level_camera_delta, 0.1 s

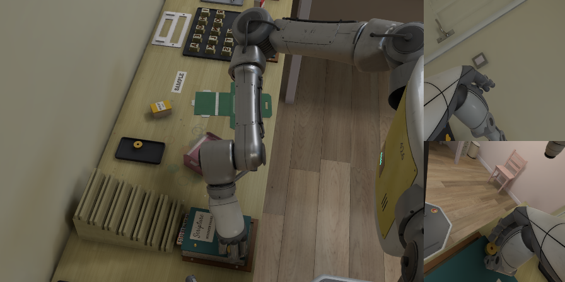R 61 1118 636, -1 100 1, 24 1 -97, 28, tips 15 29 134, 25 73 135, 6 73 135, -11 44 71. L -67 806 351, -67 -12 73, 73 2 68, 104, tips 9 10 133, 25 -112 135, 6 -113 135, -11 -113 131. Base. Camera 1176, 1 76 65, 100 -1 0

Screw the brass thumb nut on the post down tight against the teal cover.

R499499499500447499500t500500500i500501500m500500500r500500500 L500500500500500500500t500500500 B500500500
